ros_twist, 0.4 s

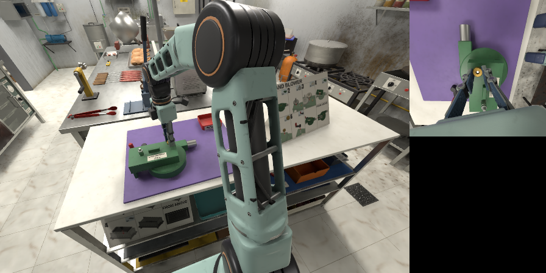R 525 91 125, 1 0 -100, -96 -27 0, 24. Base. Camera 0 109 589, 71 -24 -66, -31 -95 0

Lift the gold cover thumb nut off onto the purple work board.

twist: {linear: {x: -0.001, y: 0.001, z: 0.000}, angular: {x: -0.03, y: 0.02, z: 2.05}}
gripper: {position: 0.000}
cmd_vel: {linear: {x: 0.000, y: 0.000}, angular: {z: 0.000}}
